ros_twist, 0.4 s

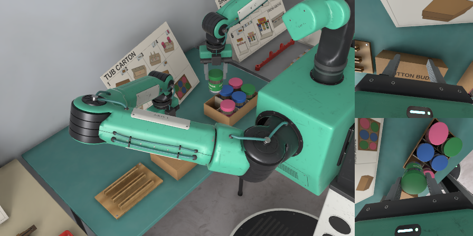R 485 -76 184, 0 -1 -100, -71 -71 0, 54. L 507 171 77, -1 0 -100, 0 -100 0, 64. Base. Camera -246 776 1028, 55 -48 -68, -71 -71 -7

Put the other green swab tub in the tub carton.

right_twist: {linear: {x: -0.007, y: 0.010, z: -0.023}, angular: {x: -0.01, y: 0.02, z: 0.03}}
right_gripper: {position: 0.048}
left_twist: {linear: {x: 0.001, y: 0.000, z: 0.000}, angular: {x: 0.00, y: 0.00, z: 0.00}}
left_gripper: {position: 0.064}
cmd_vel: {linear: {x: 0.000, y: 0.000}, angular: {z: 0.000}}
